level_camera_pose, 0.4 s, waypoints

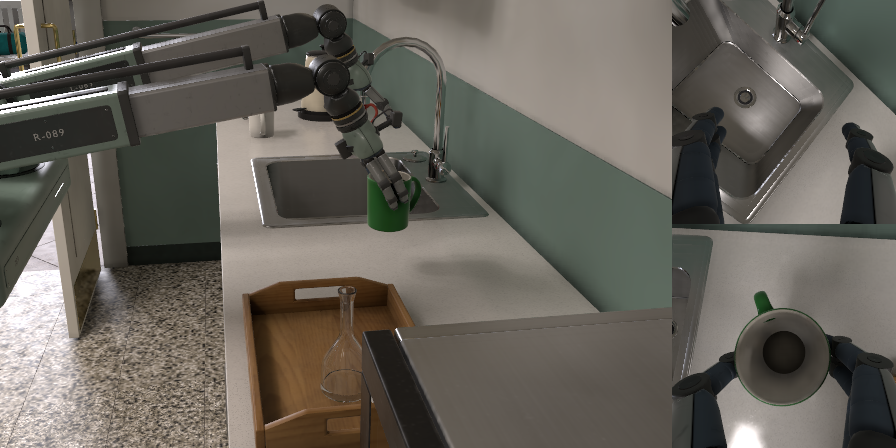R 99 432 1277, 45 88 14, 29 0 -96, 69, tips 0 -45 145, 12 41 147, -12 42 147. L 77 385 1625, 37 90 22, 72 -13 -68, 126, tips 0 75 145, 12 -73 147, -12 -74 147. Camera 582, 0 36 93, 100 -1 0
R525608569545588514529500404069t500500500i500500500m500500500 L519596656537590522572487432126t500500500i500500500m500500500

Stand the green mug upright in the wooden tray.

R510603532547588498497500400055t500531494i500475496m500475496
